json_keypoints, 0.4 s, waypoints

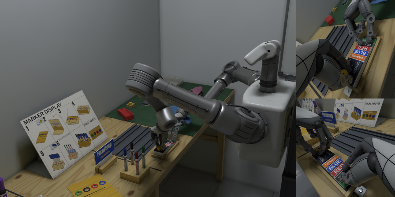R 519 -51 35, -31 59 -74, 88 47 1, 1, tips 16 38 134, 17 63 136, 7 47 80, -11 44 72. L 511 63 51, -1 -1 -100, -80 60 0, 11, tips 16 -36 133, 24 -57 132, 7 -69 135, -11 -44 66. Base. Camera -184 1319 916, 48 -79 -39, -86 -50 -3
{"right": {"points": [555.8, -122.4, 124.7, 509.8, -56.1, 35.3, 528.1, -46.4, 35.4], "thumb": [16.5, 38.1, 134.3], "index": [17.0, 62.8, 135.8], "middle": [6.9, 47.2, 80.3], "ring": [-10.7, 43.5, 71.5]}, "left": {"points": [512.4, 63.6, 171.4, 498.9, 72.1, 51.4, 523.6, 53.8, 51.3], "thumb": [16.3, -36.1, 133.2], "index": [24.3, -57.2, 132.4], "middle": [6.8, -68.9, 135.1], "ring": [-10.6, -43.7, 66.1]}, "base": [0.0, 0.0, 0.000]}

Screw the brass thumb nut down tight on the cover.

{"right": {"points": [555.5, -121.7, 122.9, 509.0, -55.8, 33.4, 528.0, -45.8, 33.5], "thumb": [16.6, 37.6, 134.1], "index": [16.9, 62.5, 135.8], "middle": [6.8, 46.7, 80.2], "ring": [-10.7, 43.5, 71.1]}, "left": {"points": [513.8, 63.9, 171.8, 506.8, 71.2, 51.8, 519.0, 55.3, 51.8], "thumb": [18.8, -62.7, 122.4], "index": [23.3, -53.6, 131.3], "middle": [6.1, -52.6, 128.2], "ring": [-10.6, -44.9, 61.3]}, "base": [0.1, 0.0, 0.000]}
